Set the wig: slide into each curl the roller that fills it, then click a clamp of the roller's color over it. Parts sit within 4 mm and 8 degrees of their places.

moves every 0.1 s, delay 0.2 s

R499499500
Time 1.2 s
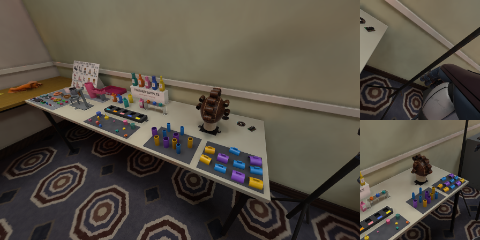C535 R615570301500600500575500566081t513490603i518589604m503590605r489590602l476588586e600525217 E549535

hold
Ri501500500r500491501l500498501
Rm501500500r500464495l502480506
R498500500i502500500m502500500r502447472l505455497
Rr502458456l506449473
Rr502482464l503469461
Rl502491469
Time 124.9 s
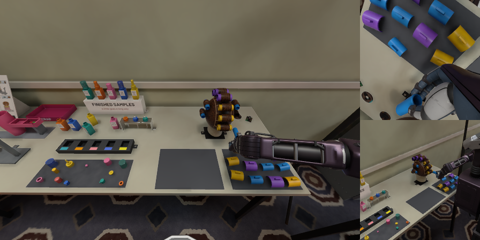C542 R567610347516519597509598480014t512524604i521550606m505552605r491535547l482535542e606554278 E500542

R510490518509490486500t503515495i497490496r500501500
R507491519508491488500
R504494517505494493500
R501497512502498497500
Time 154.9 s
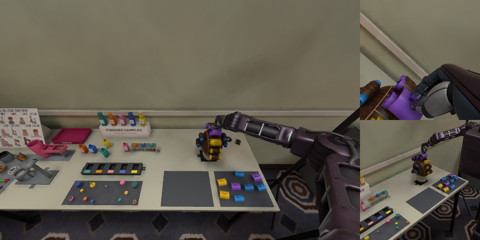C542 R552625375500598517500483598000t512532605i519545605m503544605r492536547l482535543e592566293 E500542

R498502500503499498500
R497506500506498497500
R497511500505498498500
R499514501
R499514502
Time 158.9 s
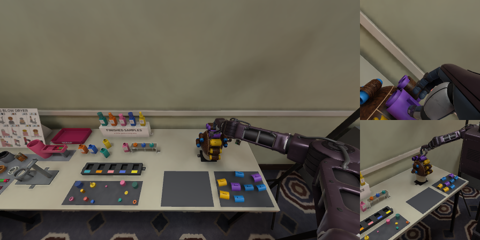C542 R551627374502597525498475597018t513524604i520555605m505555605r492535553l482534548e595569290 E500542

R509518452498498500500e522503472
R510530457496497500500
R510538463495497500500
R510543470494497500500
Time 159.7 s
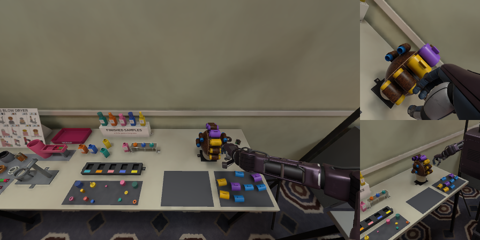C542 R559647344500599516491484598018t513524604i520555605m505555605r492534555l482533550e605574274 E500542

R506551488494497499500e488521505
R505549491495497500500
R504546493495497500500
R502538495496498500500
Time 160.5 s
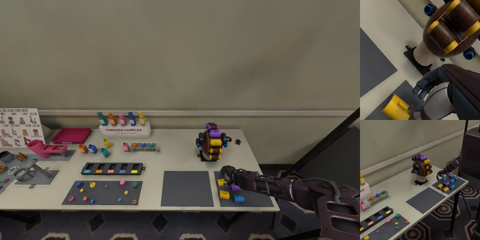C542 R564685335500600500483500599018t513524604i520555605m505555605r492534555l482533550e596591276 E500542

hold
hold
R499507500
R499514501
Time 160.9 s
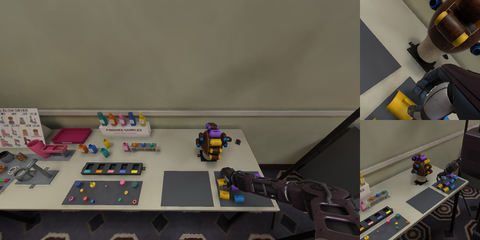C542 R564689334500600500483500598018t513524604i520555605m505555605r492534555l482533550e594594276 E500542

R499516500
R499512500
R499507499
R499502500501501500500
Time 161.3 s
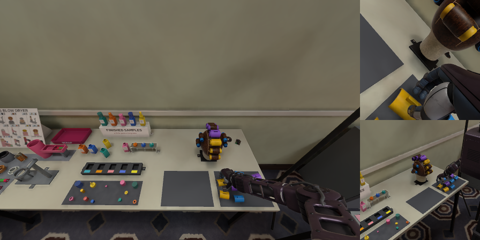C542 R564694335500600500483500598018t513524604i520555605m505555605r492534555l482533550e590599276 E500542

hold
hold
Rt500505500i500495500m500495500
hold
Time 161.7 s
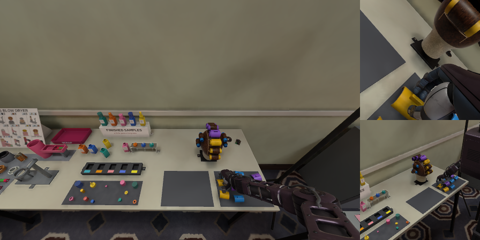C542 R564695335500600500483500599018t513524604i520555605m505555605r492534555l482533550e590600275 E500542

Rt500505500i500495500m500495500
Rt500504500i500495500m500495500
Rt500504500i500495500m500495500
Rt500500499i500494500m500500499
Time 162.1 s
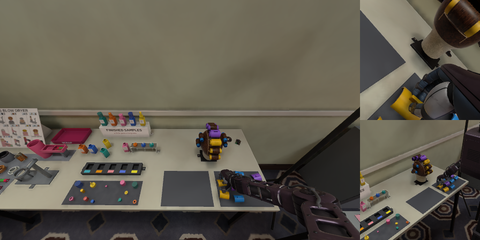C542 R564695335500600500484500599009t513528604i520550605m505550606r492534555l482533550e590600275 E500542

Rt500502500m500498499
Rt501510497i499497498m500494497r500500499l500500499
R499498499t501512497r500500498l500500498
R499490499t501512496i498496498m500495498r500500497
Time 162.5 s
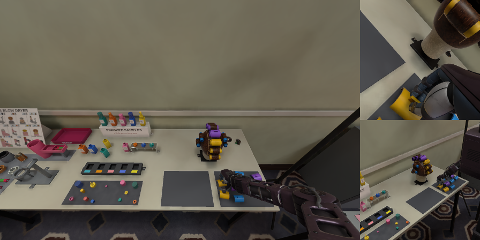C542 R564695335500600500484499599006t513528605i521545606m505548605r492534555l482533550e590600275 E500542

R498480500502500500500t501512496i498494498m500495498l500500498
R495471499508501500500t501512496i498492497m500494498r500500498l500500498e518488489
R492465499514502500500t501513495r500500498
R490464499518503501500t501515495i498492497m499493497r500500498l501501498
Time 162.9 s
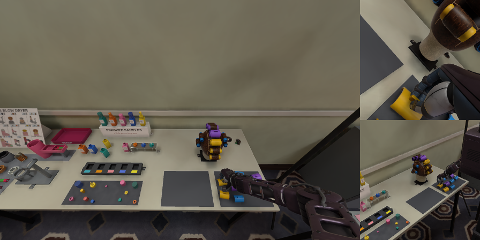C542 R564690335500600503484497599001t513531604i520546605m505545605r492534553l482533547e595596273 E500542

R490467499520503501500t501516494i498492497
R490470499520503501500t502517493i498491496m499492496r500501498
R490472499520503501500t502519493i498490496m499491496l500501499
R491473500520503502500t502520492
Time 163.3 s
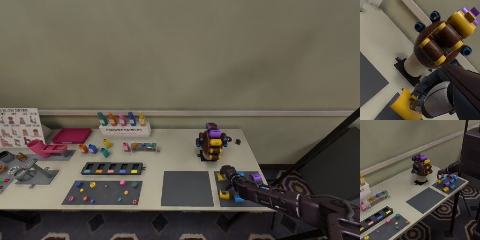C542 R561677335500597524487476596001t513532604i519545605m505545605r492534551l483534545e599596265 E500542

R491474500520503502500t502521491i498489495m500491495r499501498l500500499e500506488
R491475501520503502500l500500498
R490476502520502502500
R491477504520502502500
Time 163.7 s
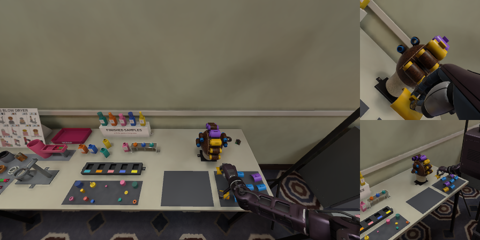C542 R557665336500587550492450586000t513532605i519545605m505545605r492535549l482534544e600599258 E500542

R492478506520502502500i498491496m498490495r500501499l500501500
R492479507519502502500
R492480509519503501500
R492483513518503501500
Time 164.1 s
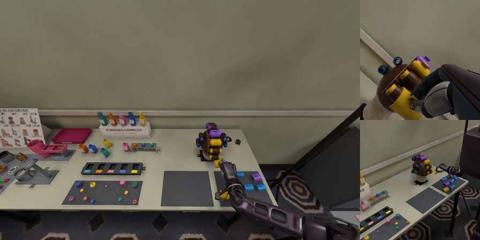C542 R554654339499567575497425567000t513532605i520545605m506545605r491536547l482535543e597604256 E500542

R493488516516502501500
R496495514510501501500
R498501510
hold
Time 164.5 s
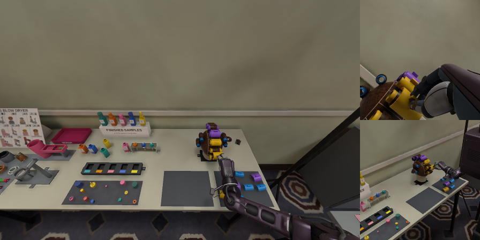C542 R552647344501549587500413549000t513532605i520545605m505545605r491536547l482535543e592608258 E500542

R499501501
hold
hold
hold
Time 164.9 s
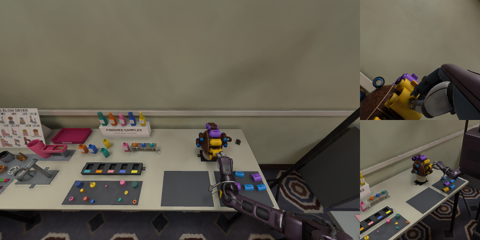C542 R551647347501546589501411546000t513532605i520545605m505545605r491536547l482535543e590609259 E500542

hold
hold
R499500499
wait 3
R499501502504500500500
R499503505506501500500
R499505509505501500500
R499506511
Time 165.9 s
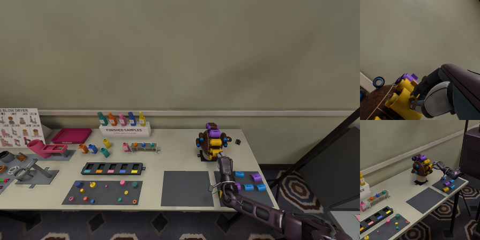C542 R551648347501544590501410544000t513532605i520545605m505545605r491536547l482535543e590610260 E500542

R499505511
R499505510
R499505510
R499506511
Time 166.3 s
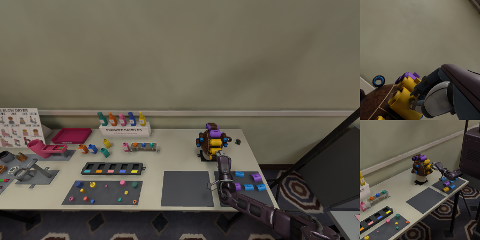C542 R551650351502540592501408540000t513532605i520545605m505545605r491536547l482535543e585612262 E500542

R499506511
hold
R499506511
hold
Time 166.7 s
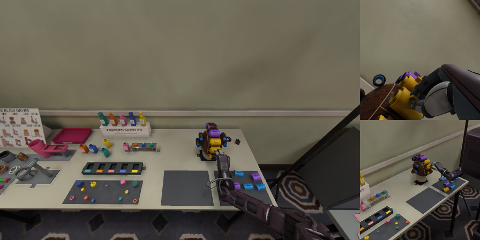C541 R551651355502540592501408540000t513532604i521545605m505545605r491536547l482535543e583613267 E500542

R499505510
R499502504e502497501
R499499497500500500500e506496497
R499498496
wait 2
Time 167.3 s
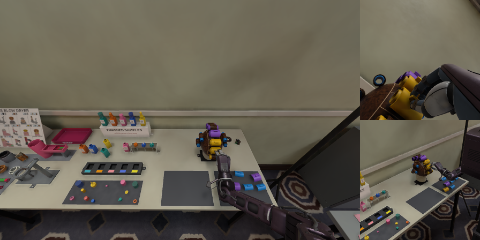C542 R551651353502540592501408540000t513532604i521545605m505545605r491536547l482535543e584612264 E500542

hold
hold
R499500499
R499501501
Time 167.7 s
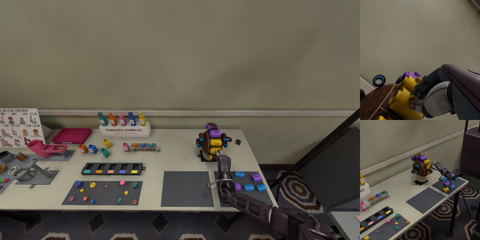C542 R551650351502540592501408540000t513532604i521545605m505545605r491536547l482535543e585612263 E500542

R499501501
hold
hold
Rt501510496i498495498m500495497
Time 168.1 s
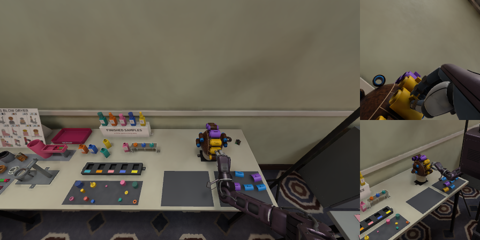C542 R551651352502540592501408540000t513532604i521545605m505545605r491536547l482535543e584612264 E500542

Rt500499500i500499500m500499500
Rt500498500i500502500m500502500
Rt500496500i500504500m500504500
Rt500492500i501509500m500509500r500500501l500500501
Rt500494500i500508500m500509500r500500503l500498504
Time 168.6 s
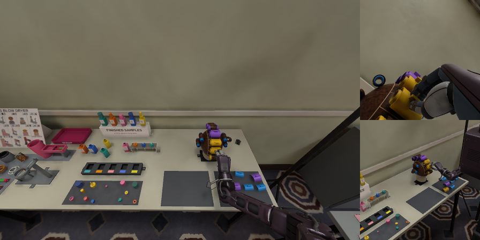C542 R551651352502540592501408540004t513530604i521547606m505547605r491536547l482535543e584612264 E500542

Ri499504500m500506500r500499503l500499503
Rm500501500r500498505l501498504
R499498495r500499503l501499503
R499494488r500500503l501499503
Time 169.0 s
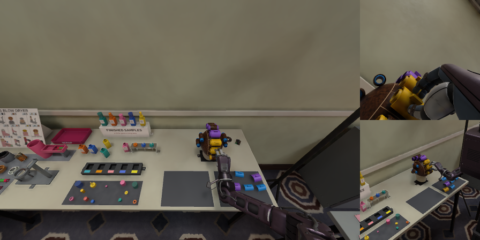C542 R551651352502540592501408540018t513524604i520555606m505556605r492535551l482534547e584612264 E500542

R500496476496500500500r500500502
R501504462489500500500
R501511454484499501500l500500501
R501515453483499501500r500500501
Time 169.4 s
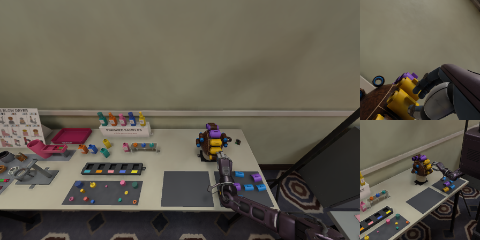C542 R552650345502544590501410544018t513524604i520555606m505555605r492535554l482533549e588611260 E500542

R501517455482499501500e519487481
R500518457481500500500r500499501e517487484
R500518457481500500500e514488485
R500518456481500501500e512488485
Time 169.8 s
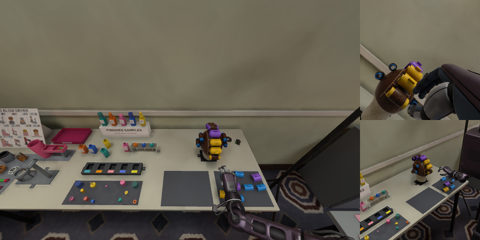C542 R552657326500565576502424565018t513524604i520555606m505555605r492534555l482533550e597606250 E500542

R500518456482500501500e511489486
R500518456482500500500e509490488
R500518456481500500500
R500517456481501500500
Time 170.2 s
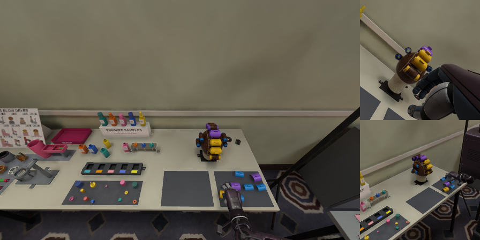C542 R553665307500583556503444583018t513524604i520555606m505555605r492534556l482533550e602601244 E500542

R500516456481501500500
R499516455481501500500
R499516456481501500500
R499515458482501500500
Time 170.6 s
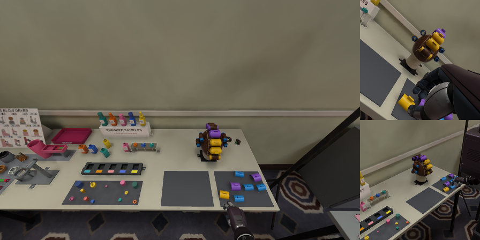C542 R553673287500595532504468595018t513524604i520555606m505555605r492534556l482533550e605598239 E500542

R499513463484501500500e502497497
R499510469487500500500
R499507478491500500500
R499505486494500500500
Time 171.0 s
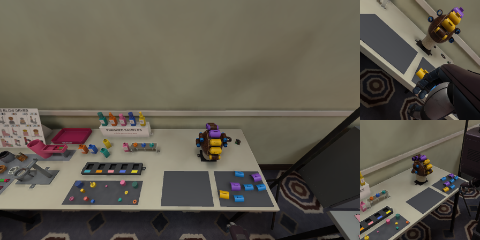C542 R553679268500600506505494600018t513524604i520555606m505555605r492534556l482533550e606596236 E500542

R499503493496500500500
hold
R499500500
hold
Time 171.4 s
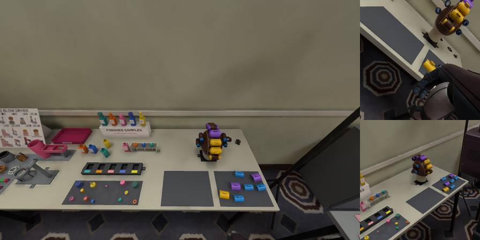C542 R553681264499600500505500600018t513524604i520555606m505555605r492534556l482533550e606596236 E500542

hold
hold
hold
R499500502
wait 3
B502498501
